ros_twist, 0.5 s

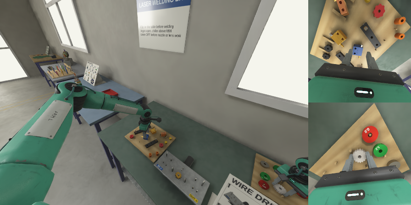R 527 -527 24, 0 0 -100, 84 54 0, 39. L 649 219 63, 0 0 -100, -100 3 0, 44. Base. Camera 142 22 688, 81 22 -55, 26 -96 0

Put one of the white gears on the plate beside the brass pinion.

right_twist: {linear: {x: -0.006, y: 0.086, z: 0.099}, angular: {x: 0.00, y: 0.00, z: -0.07}}
right_gripper: {position: 0.029}
left_twist: {linear: {x: -0.001, y: 0.000, z: 0.001}, angular: {x: 0.00, y: 0.00, z: 0.00}}
left_gripper: {position: 0.044}
cmd_vel: {linear: {x: 0.000, y: 0.000}, angular: {z: 0.000}}
